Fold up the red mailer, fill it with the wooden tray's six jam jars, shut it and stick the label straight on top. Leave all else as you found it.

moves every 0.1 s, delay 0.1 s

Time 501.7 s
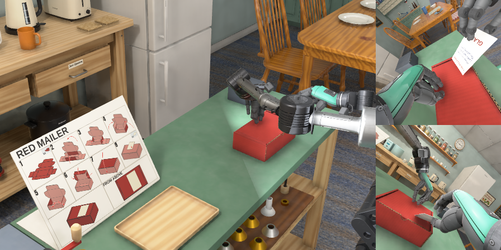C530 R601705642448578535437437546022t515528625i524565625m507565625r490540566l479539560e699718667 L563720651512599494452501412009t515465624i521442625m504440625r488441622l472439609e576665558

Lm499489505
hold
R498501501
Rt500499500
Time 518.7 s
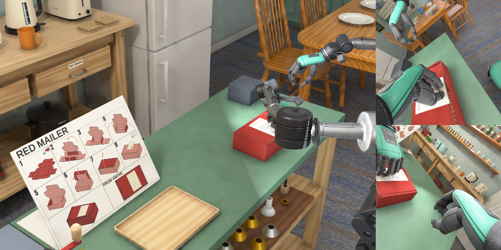C530 R607703693474597502404474506021t515528624i524565625m506565625r490540566l479539559e726668691 L580722637501600500452500412008t514465624i521442626m504442625r488441622l473439609e570662534

Rt500496500i500504500m500504500 L499505498t502503500i500497500m500494502r500497500l500497500
R499498500t500491500i500509500m500510500 L493491493499499500500t502510500i500490499m500488501r500492500l500493500
R499495500t500486500i500514500m500515500 L486476487499497500500t502518500i500485499m500480501r500492499l500488500
R500493499i500511500 L479469482501494500500t500518500i500482500m500484500r500488500l499485500
R501493499 L476474477501491500500t499513500i500486501m500488500r500485500l500487500
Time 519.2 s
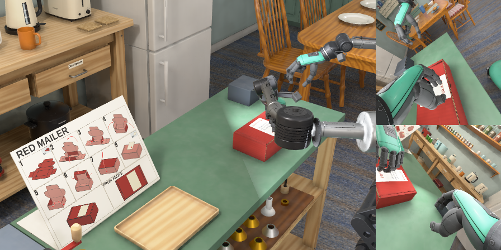C530 R606702693474597502404474506047t515516624i524578625m506579625r490540566l479539559e726668691 L575714632501600500456500410040t516480624i521427625m504424626r488431621l472427610e570659528

R501494500 L474481475500488500500i500493500m500495499l500491500e501489472
R500494501 L472485475500486500500i500498500e503488470
R499495501 L471487475500486501500
R499495500 L471488474500486501500
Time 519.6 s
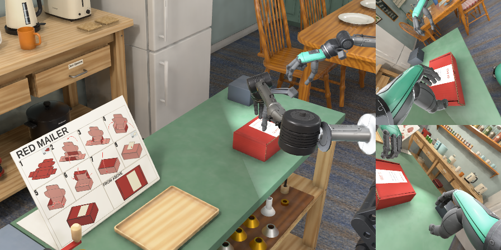C530 R606699694474597502404474506051t515514624i524580625m506580625r490540566l479539559e726668691 L563707621500600501474501404052t515487624i521420625m504419625r488420622l472418610e571655516

R500497499 L471490475501486500500
L471491476502487500500
L472491477503487500500
L472492478504487500500
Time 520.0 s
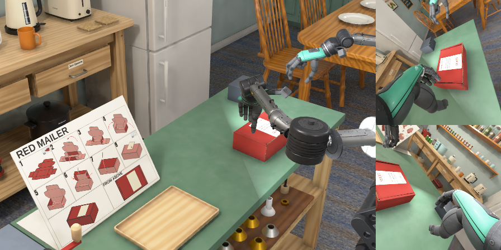C530 R606699693474597502404474506051t515514624i524580625m506580625r490540566l479539559e726668691 L551703610500600504494504400053t515487624i521420625m504419625r488420622l472418610e574655505

L472492478504487500500
L474493479503488500500e507498483
L483496487502492500500
hold
